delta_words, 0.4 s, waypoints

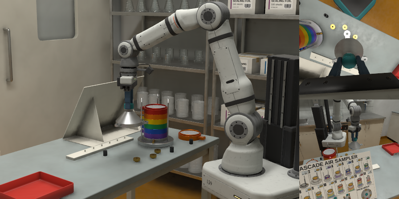R -81 397 1797, 0 100 0, -16 0 -99, 38. Base. Camera 621, 0 20 98, 100 0 0

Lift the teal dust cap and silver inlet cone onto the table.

R left 72 down 88 near 80 ccw 14 close 10 B500500500
